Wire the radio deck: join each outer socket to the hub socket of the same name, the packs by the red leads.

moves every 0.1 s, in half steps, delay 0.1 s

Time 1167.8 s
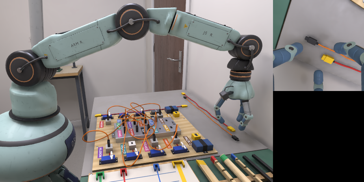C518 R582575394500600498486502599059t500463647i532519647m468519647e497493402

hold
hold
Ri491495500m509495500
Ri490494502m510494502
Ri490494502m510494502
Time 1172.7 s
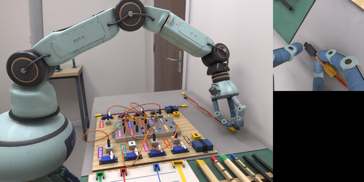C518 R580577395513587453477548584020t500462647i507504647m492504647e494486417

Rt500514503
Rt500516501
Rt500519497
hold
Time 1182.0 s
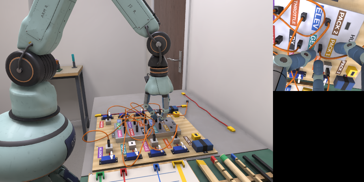C518 R517570399500600500599500487027t500487647i533519647m488507647e458445407

R505438509500498500500
R521432534500494500500
R542444562500490500500
R558466581500488500500
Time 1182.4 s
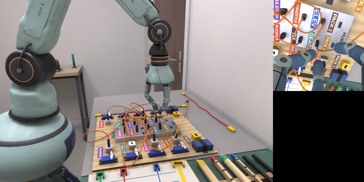C518 R518560403501600500599499489027t500487647i533519647m488507647e453442408

R562486592502486501500
R561498594502484501500
R563502594503484499500
R561508594503486499500
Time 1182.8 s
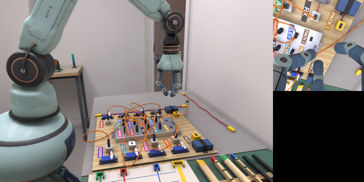C518 R531555422500600500600500500027t500487647i533519647m488507647e459446414

R561514594503486499500
R560520591503484499500
R560526591503484499500
R560532591501486498500
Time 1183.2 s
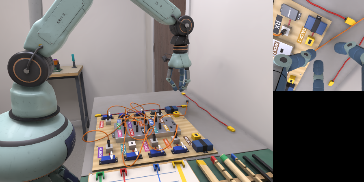C518 R544558442500600501599500511027t500487647i533519647m488507647e470455423

R560536591501486498500
R557546588503486497500
R552554579503488497500
R541558560501490498500
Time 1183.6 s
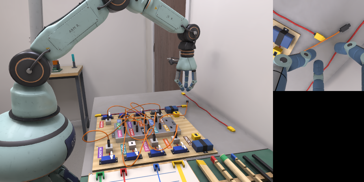C518 R557565462500600502598500521027t500487647i533519647m488507647e481471433

R527554539501492498500
R512532518
hold
hold
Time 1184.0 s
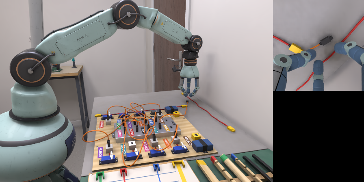C518 R563576472500600502596499527027t500487647i533519647m488507647e488484439

R501500498
R500504500
R497518501497500501500
R495534502
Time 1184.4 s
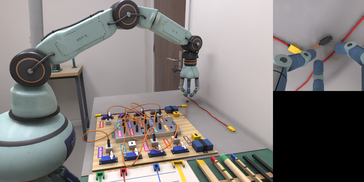C518 R563576472501600502596499527027t500487647i533519647m488507647e488484439

R497538501497500501500
R498532499
R500524500
R498522499
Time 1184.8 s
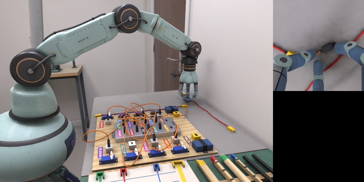C518 R563583472500600500596500527027t500487647i533519647m488507647e489488440

R500512500
R500504500
Ri499499500
Rt500499499i498499500
